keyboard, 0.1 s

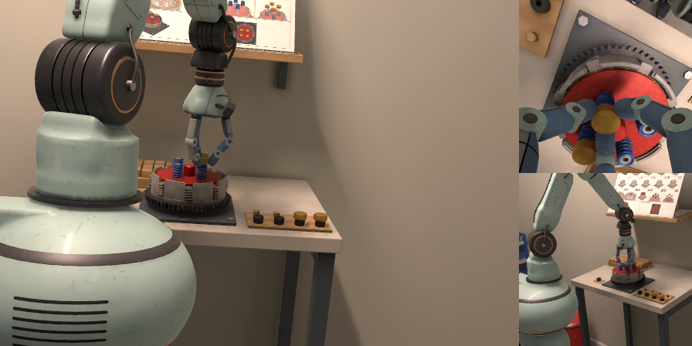R -86 314 1378, 0 100 -1, -100 0 -2, 20, tips 0 -17 146, 16 9 145, -16 9 145. Base. Camera 431, 2 24 97, 100 -9 0

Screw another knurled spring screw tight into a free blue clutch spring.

> e13 x15
